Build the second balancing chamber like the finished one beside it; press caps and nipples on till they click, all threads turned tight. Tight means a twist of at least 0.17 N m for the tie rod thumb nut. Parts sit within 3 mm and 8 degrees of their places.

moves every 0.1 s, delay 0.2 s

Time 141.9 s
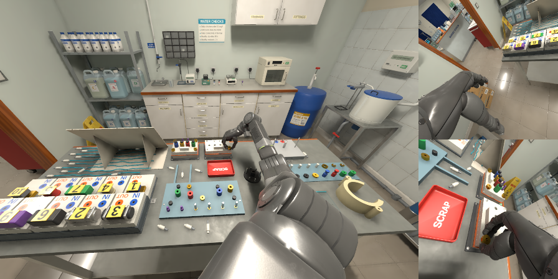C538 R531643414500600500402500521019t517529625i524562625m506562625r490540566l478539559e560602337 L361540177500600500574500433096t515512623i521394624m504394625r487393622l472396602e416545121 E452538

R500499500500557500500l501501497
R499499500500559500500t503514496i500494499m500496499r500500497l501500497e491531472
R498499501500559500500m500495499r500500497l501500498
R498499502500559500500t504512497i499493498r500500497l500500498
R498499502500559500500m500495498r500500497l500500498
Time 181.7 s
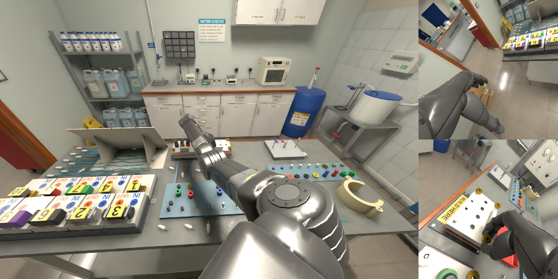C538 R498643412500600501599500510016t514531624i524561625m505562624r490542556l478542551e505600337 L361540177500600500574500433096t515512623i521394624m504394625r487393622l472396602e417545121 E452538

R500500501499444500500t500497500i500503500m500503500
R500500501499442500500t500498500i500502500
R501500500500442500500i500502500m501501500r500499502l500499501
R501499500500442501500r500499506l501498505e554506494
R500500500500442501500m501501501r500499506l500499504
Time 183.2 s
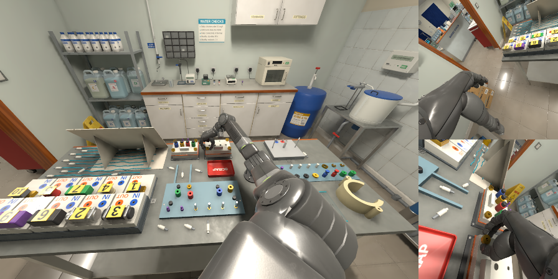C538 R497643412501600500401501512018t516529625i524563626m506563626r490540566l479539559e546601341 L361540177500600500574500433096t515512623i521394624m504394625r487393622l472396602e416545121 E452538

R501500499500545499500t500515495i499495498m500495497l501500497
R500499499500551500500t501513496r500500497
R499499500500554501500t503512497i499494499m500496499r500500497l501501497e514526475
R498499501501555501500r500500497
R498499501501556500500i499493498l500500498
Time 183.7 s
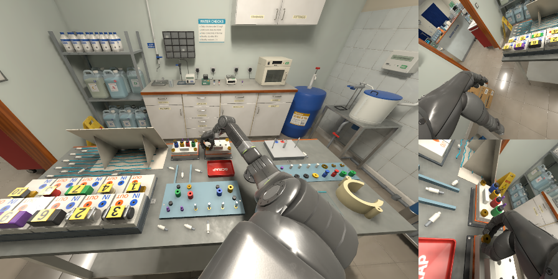C538 R497643412501600499412501547015t514532623i523562625m506561624r490540563l479539557e552607335 L361540177500600500574500433096t515512623i521394624m504394625r487393622l472396602e416545121 E452538

R498499501500557499500r500500497l500500498
R498499501500558499500t504513496i499494498l500500498
R499499501500559499500
R499499501500558499500t505513496m499496498r500501498l500501498
R498499501500559499500
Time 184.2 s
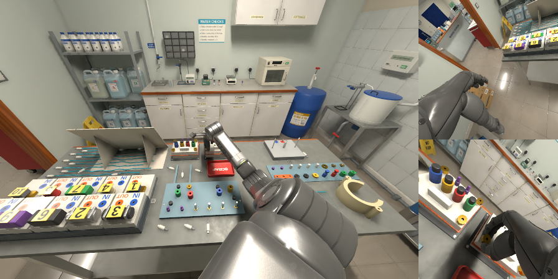C538 R497643412500600499493501600015t514531624i524561625m506561624r490540559l479540553e544618328 L361540177500600500574500433096t515512623i521394624m504394625r487393622l472396602e416545121 E452538

R498499501500559499500
R499498502500559499500r499501499l500501499
R499498502500554499500
R499498501500545499500
R499498501499538499500t505512497r500502499
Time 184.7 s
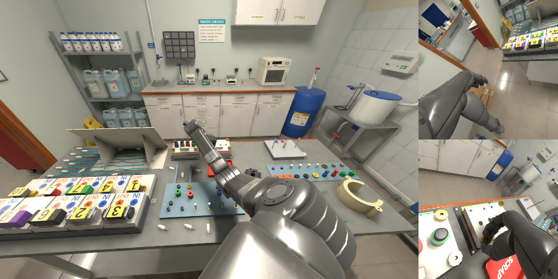C538 R498643412499600500583501555014t515531624i523561625m505560624r490541557l479541551e517613332 L361540177500600500574500433096t515512623i521394624m504394625r487393622l472396602e417545121 E452538

R500498502499534499500
R500498501500522500500
R500498501500508500500
hold
hold
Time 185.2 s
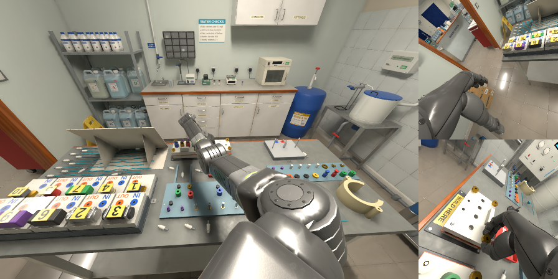C538 R498643412500600500600500494014t515532624i523562625m505561624r490543556l478541551e503593341 L361540177500600500574500433096t515512623i521394624m504394625r487393622l472396602e417545121 E452538

R500499501500493500500t504509497
R500499502500485500500t501503499i500498499m500498499
R500499502499472500500t500499500i500501500m500501500
R500499502499461500500m500502500
R500499501500454500500t500498500i500502500m500502500
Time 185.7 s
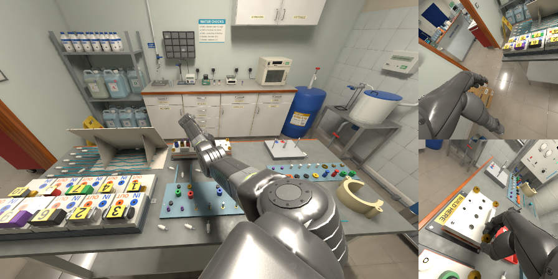C538 R498643412500600501600500502015t516532624i523562625m505561624r490543556l478541551e504597339 L361540177500600500574500433096t515512623i521394624m504394625r487393622l472396602e417545121 E452538

R501500501500448500500i500502500e545537482
R501500501499444500500m500502500
R501500501499443500500
R501500500500443500500m501500500
R501500500500444500500i500499500m500499500e553503496
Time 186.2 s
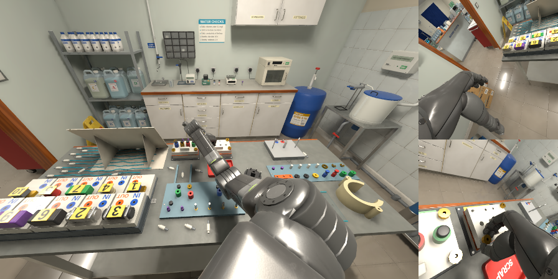C538 R497643413500600500566500575020t516529624i524565625m505564624r490543556l478541551e523616330 L361540177500600500574500433096t515512623i521394624m504394625r487393622l472396602e417545121 E452538

R500500501500444500500
R500500501500443500500
R501499501500444501500
R502499501499445501500
R501500502499444501500
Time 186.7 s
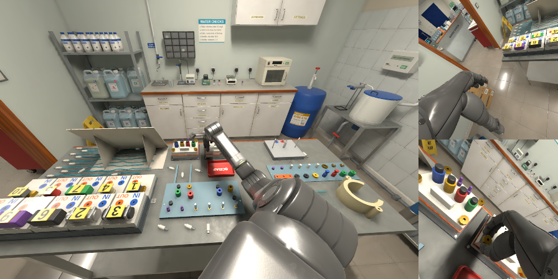C538 R497643412501600500471500596020t516529624i524564625m505563624r490543556l478541551e547617328 L361540177500600500574500433096t515512623i521394624m504394625r487393622l472396602e417545121 E452538

R500500502500444501500e492475524
R500499502500445501500t499499500i500497500m501498501r500497510l501498509
R499499501500450501500t499504499i500499500m501500500l501498508
R500499501500461500500t500510498i499497499m501498499r500498505l500499504
R500499501500493500500t501514496i499496498m500497498r500500497l500500498
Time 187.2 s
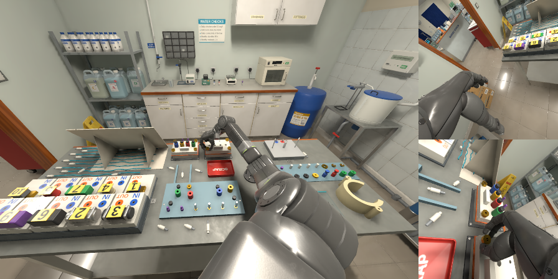C538 R497643412501600500404501528020t516528624i524564625m505563624r490542558l479541553e549604339 L361540177500600500574500433096t515512623i521394624m504394625r487393622l472396602e416545121 E452538

R499499501500527500500i499496499r500500497
R499500500500546500500t500513496i500496499m500497499r500500497l501501498e529531473
R499499500500553501500r500500497l501501498e517535470
R499499500501556501500t501512497i499495499m500497499l501501498e504534471
R498499501501559500500t503512497m500496499r500501497l500500498
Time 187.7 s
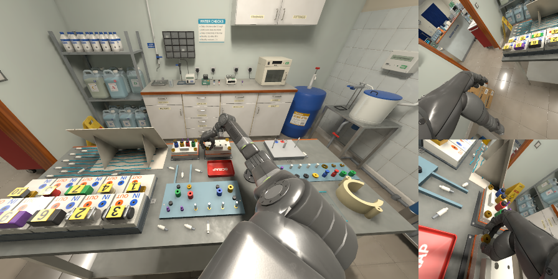C538 R497643412501600500405501531015t515532623i523562624m506561624r490540561l479540555e550604338 L361540177500600500574500433096t515512623i521394624m504394625r487393622l472396602e416545121 E452538

R498499501501559500500l500500498
R498499501501560500500
R499499501501559500500
R499499502501560500500t504512497r500501499l500501499
R499499502501559499500
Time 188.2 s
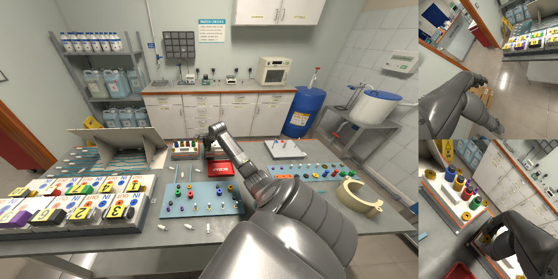C538 R497643412500600499475501597015t514532624i523561625m506561624r490541557l479540552e545618328 L361540177500600500574500433096t515512623i521394624m504394625r487393622l472396602e416545121 E452538

R499499502501560499500
R499499502501559499500t504512496r499501499
R500499502501559499500
R500499501501554499500
R500499501501544499500
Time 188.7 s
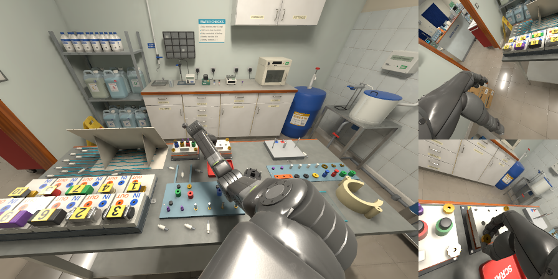C538 R497643412500600499572501570015t514532624i523562625m506562624r490542556l478541551e519616330 L361540177500600500574500433096t515512623i521394624m504394625r487393622l472396602e417545121 E452538

R500499502501539500500
R500499502501530500500t503508498i499496499
R501499502501505500500t501502500i500499500m500499500
R501499501501481500500t500499500i500501500m500501500
R501499501501468500500t500499500i500501500
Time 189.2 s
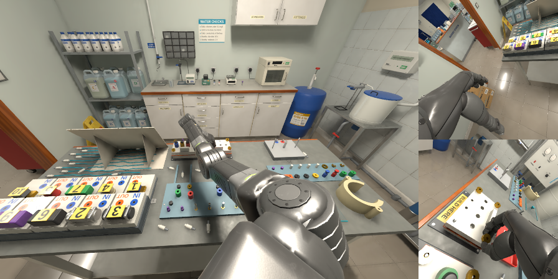C538 R497643412500600499600500501015t515533623i523563625m506562624r490543556l478541551e503595340 L361540177500600500574500433096t515512623i521394624m504394625r487393622l472396602e417545121 E452538

R501500501501459500500t500498500i500502500m500501500
R501500502501450500500t500499500e542540481
R501500502500444500500m500501500
R501500501500442500500
R502500500500442500500
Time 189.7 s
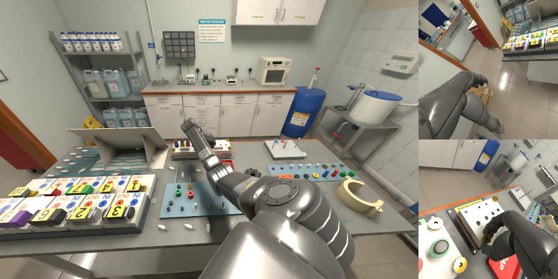C538 R497643412500600500583500556019t515530624i523565625m506564625r490543556l478541551e515613331 L361540177500600500574500433096t515512623i521394624m504394625r487393622l472396602e417545121 E452538

R502500500500443501500
R501500501500442501500e552497500
R501499501500442501500
R502499502500443501500
R502499502500443501500
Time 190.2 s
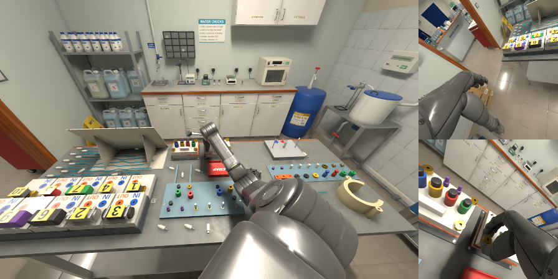C538 R497643412501600499492501600020t515530624i524565625m506565625r490543556l478541551e541620327 L361540177500600500574500433096t515512623i521394624m504394625r487393622l472396602e417545121 E452538

R501500502500443501500e510475521
R501499503499443501500t499499500i500499500m501500500r500498505l500498504
R500499503499445501500t499500500r500498510l501498508
R500499503500449501500t500505499i500498499m500498499r500498508l501498507
R500500501500464501500t501510498i500496499m500496499r500500502l501500502
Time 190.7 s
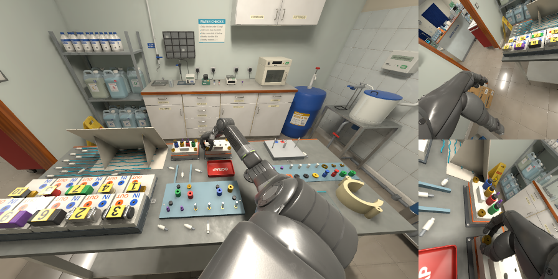C538 R497643412502600500411501545021t515529624i524565625m506565625r490542557l478541552e550608336 L361540177500600500574500433096t515512623i521394624m504394625r487393622l472396602e416545121 E452538

R500499501500498501500t501515496i499494498m500495498r500500497l501500497
R500499500500530500500m500496499l501500497
R500499500500547500500m500497499r500500497l501501498e527532473
R499499500500553501500i499496499r500500497l500501498
R499499500500556501500i499495499m500496499l500500498
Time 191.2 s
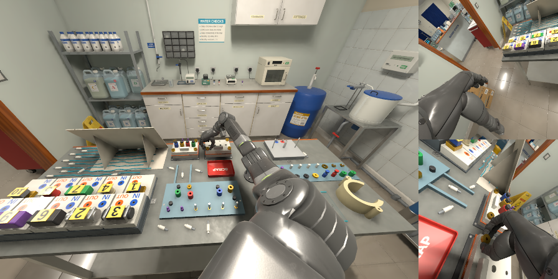C538 R498643412501600500401501516016t515531624i523562624m506562624r490540562l479539556e547602340 L361540177500600500574500433096t515512623i521394624m504394625r487393622l472396602e417545120 E452538

R498499501500556500500t503512497r500501497l500500498e497523479
R498499501500557500500l500501498
R498499501501557500500
R499499501501558500500t504513496m499495498r500501498l500501498
R499499502501559499500
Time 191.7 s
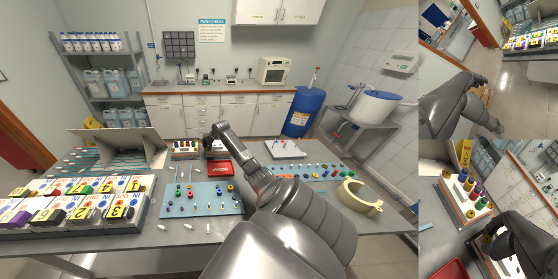C538 R497643412500600499457501590015t514531624i523561625m506562624r490541558l478540553e550616329 L361540177500600500574500433096t515512623i521394624m504394625r487393622l472396602e416545121 E452538

R499499502500559499500
R499499502500559499500
R499499502500559499500
R500499502500559499500t505512496r500501500l500501500
R500499501500554499500
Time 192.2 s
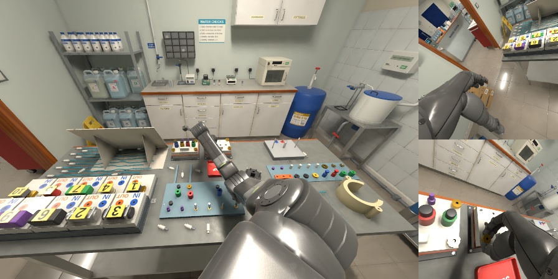C538 R497643412499600499556501583015t514532624i523562625m505561624r490542556l478541551e526618329 L361540177500600500574500433096t515512623i521394624m504394625r487393622l472396602e417545121 E452538

R500499501500544499500
R500499501500538499500
R500499502500532500500
R500498501500519500500
hold
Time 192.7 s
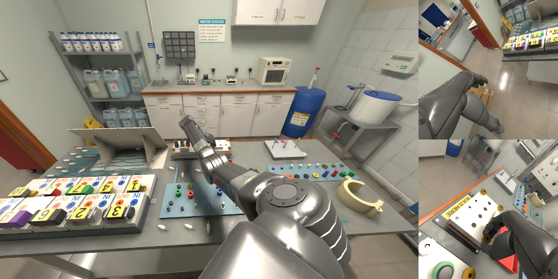C538 R498643412500600500600500510015t516533623i523562625m505562624r490543556l478542551e505600338 L361540177500600500574500433096t515512623i521394624m504394625r487393622l472396602e417545121 E452538

hold
hold
R501499501500494500500t502507498i499495498m500496498
R501500501500485500500t500502500i500499500m500499500
R501500501500472500500t500499500i500501500m500501500
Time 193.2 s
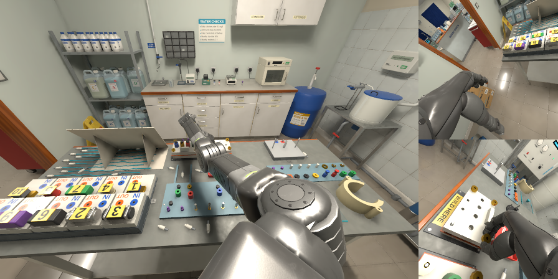C538 R497643412500600500600500493015t516533623i523563625m505562624r490543556l478542551e502592341 L361540177500600500574500433096t515512623i521394624m504394625r487393622l472396602e417545121 E452538

R500499501500462500500t500499500i500502500m500502500
R500500501500454500500e536543480
R501500502500449500500
R502501501500445500500
R502500500500445500500
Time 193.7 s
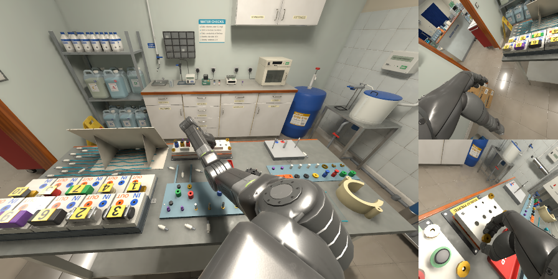C538 R497643412500600500590500545018t516531624i523565625m505564624r490543556l478542551e512610333 L361540177500600500574500433096t515512623i521394624m504394625r487393622l472396602e417545121 E452538

R501500500500444500500e553512491
R501500501500444501500t499500499
R502500501500445501500
R502500501500445501500
R501499501500445501500
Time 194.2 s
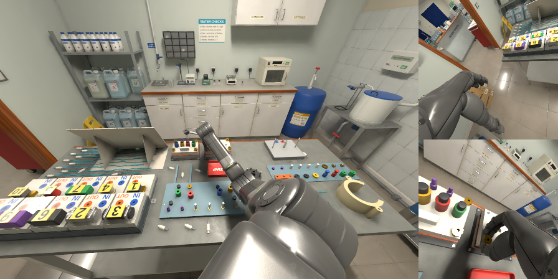C538 R497643412501600500510500599020t517530624i523565625m505564624r490543556l478542551e538620327 L361540177500600500574500433096t515512623i521394624m504394625r487393622l472396602e417545121 E452538

R501500502499445501500t499501500
R502500503499446501500
R501499503499445501500t499500500m501500500r500498510l501497508
R501499502500446501500t499505499i500497499m501498499r500498507l501497507
R500499502500450501500t500511498i500495499m501495499r500499503l501499503
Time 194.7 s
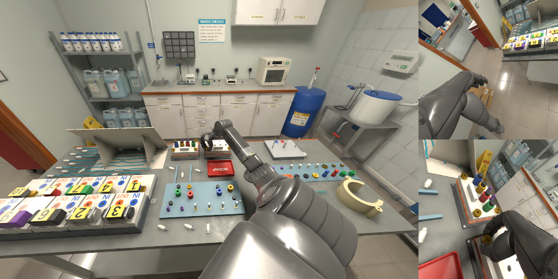C538 R497643412501600500422501563020t516530623i523565625m505564624r490543556l478542551e553610333 L361540177500600500574500433096t515512623i521394624m504394625r487393622l472396602e416545121 E452538

R500499502499462501500r500500497l501501498
R499499501499494501500t500511497i499495499m500496499
R499499501499526500500t499511497i499494499m500496499r500500497l500501498
R499499500499545500500l500500498e526530474
R499500500500552500500r500501497l500500498e514535470
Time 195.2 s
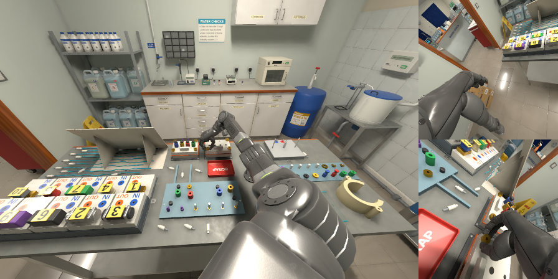C538 R498643412500600501400500501016t518531624i523562625m506561624r490541561l479540555e545599343 L361540177500600500574500433096t515512623i521394624m504394625r487393622l472396602e417545120 E452538

R499500501500556501500t500513497m499496499l500501498e501534471
R499500501500558501500t502513496l500501498
R499500502500559500500r499501498
R499500502500560500500
R499500502500560500500
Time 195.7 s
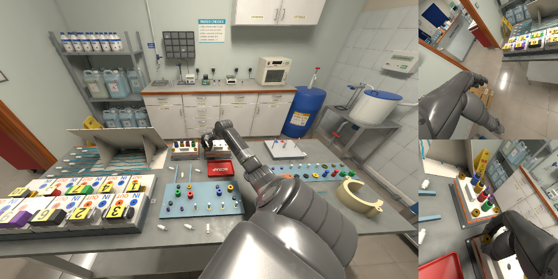C538 R497643412500600500438500579015t514531624i523562625m506561624r490542557l478541552e550615330 L361540177500600500574500433096t515512623i521394624m504394625r487393622l472396602e416545121 E452538

R499500502500559500500
R499500502500560499500
R500500502500560499500
R500500502500559499500
R500500501499559499500t503512497i499494498r500501500
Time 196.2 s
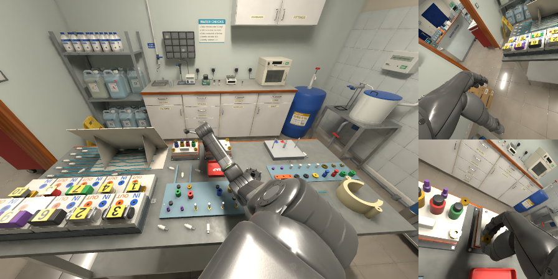C538 R497643412499600500537500593015t515532624i523562625m506561625r490542556l478541551e530620327 L361540177500600500574500433096t515512623i521394624m504394625r487393622l472396602e417545121 E452538

R500499501499554499500
R500499501500546499500
R500500501500538499500
R500499500500529500500t503508498i499496499m500496499
R500499500500505500500t501502500i500499500m500499500
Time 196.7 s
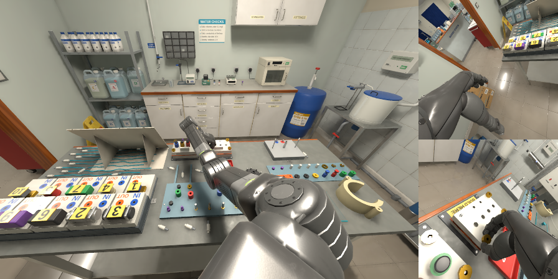C538 R498643413500600500597500523015t515532624i523562625m506561625r490543556l478541551e507604336 L361540177500600500574500433096t515512623i521394624m504394625r487393622l472396602e417545121 E452538

R500500501500481500500t500499500i500501500m500501500
R500500500500468500500t500499500i500501500
R500500500499459500500t500498500i500502500m500502500
R501500501499450500500e540539481
R501500501500444500500m500502500
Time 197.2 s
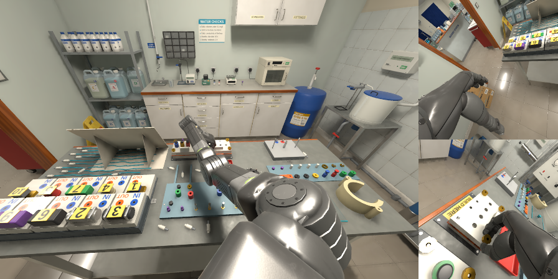C538 R498643412500600500597500525017t515530624i523563625m505562625r490543556l478541551e507605335 L361540177500600500574500433096t515512623i521394624m504394625r487393622l472396602e417545121 E452538

R501500501500442500500m501502500
R500500500500442500500
R501500500500442500500
R501500501500442500500m500499500e551497500
R501499501500442501500t500499500i500501500m500501500r500500503l500499503
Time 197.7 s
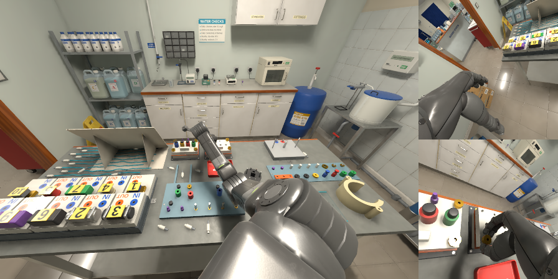C538 R497643412500600500534500594021t515529624i523564625m506565625r490543556l478541551e529620326 L361540177500600500574500433096t515512623i521394624m504394625r487393622l472396602e416545121 E452538

R501499501499442501500r500500504
R501500502499442501500
R501500502499443501500i500501500r500500502l500500503
R500500502499443501500t500501500i500499500m500499500r500497506l501499506e494473526
R500499502499446501500t500505500i500496500m500496500
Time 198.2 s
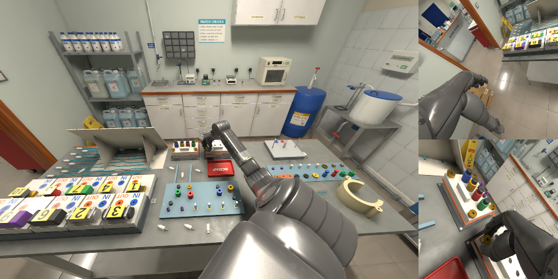C538 R497643412501600500435501576023t515528624i523565625m506566625r490543560l478540554e550614330 L361540177500600500574500433096t515512623i521394624m504394625r487393622l472396602e416545121 E452538

R499499501499450501500m500496500l501499503
R500499501500464501500t500503500i500500499m501500500
R500499501500498501500t500507498i500499499m500499499r500501499l500500498
R500500501500529500500t500513496i499497499m500497498r500500497
R501500500500546500500t499514495i499496499r500500497l501500497
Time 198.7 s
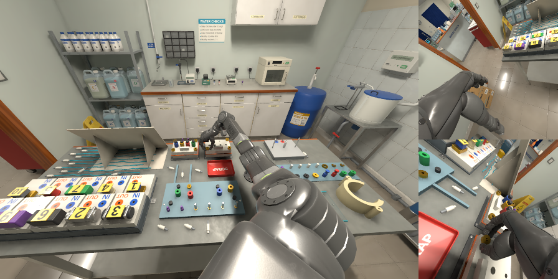C538 R497643412500600500400500498018t517529625i523562625m506563625r490540565l479539560e543599344 L361540177500600500574500433096t515512623i521394624m504394625r487393622l472396602e416545121 E452538

R500499499500553500500t500514496i499494499m500495499r500500497l501501497
R498499500500555500500t502512496i499493498r500500497e509527474
R498499501501555500500t503511497r500500497l500500498
R498499501501557500500t504512497r500500497l500500498
R498499501500558500500l500500498
